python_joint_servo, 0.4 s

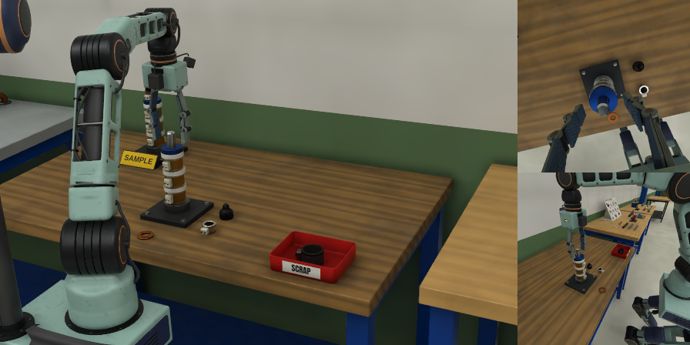R joints -25 27 -13 69 6 84 15, 548 161 222, 0 0 -100, -2 -100 0, 72. Torso joints 218. Base. Camera -905 -821 818, 82 42 -38, 44 -90 -4
arm.servo_j([-0.444, 0.463, -0.220, 1.211, 0.097, 1.474, 0.261])
arm.gripper.move(0.072)
torso.move(0.218)
base.move(0.000, 0.000, 0.000)

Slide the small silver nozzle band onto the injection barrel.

arm.servo_j([-0.388, 0.348, -0.237, 1.286, 0.079, 1.513, 0.186])
arm.gripper.move(0.056)
